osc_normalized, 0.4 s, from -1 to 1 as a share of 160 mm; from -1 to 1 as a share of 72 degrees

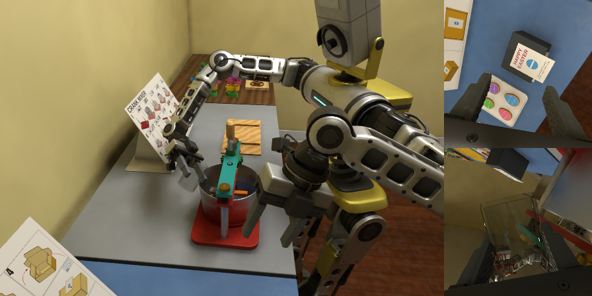R 483 17 174, -19 96 -19, -74 -26 -62, 54. L 407 390 303, 37 -1 -93, -92 16 -37, 64. Base. Camera 567 745 705, -19 -84 -52, -98 22 0

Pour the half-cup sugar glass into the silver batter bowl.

[0.059, -0.132, 0.002, -0.032, 0.109, -0.112, 0.20, 0.000, 0.000, 0.000, 0.000, 0.000, 0.000, -0.16, 0.000, 0.000, 0.000]
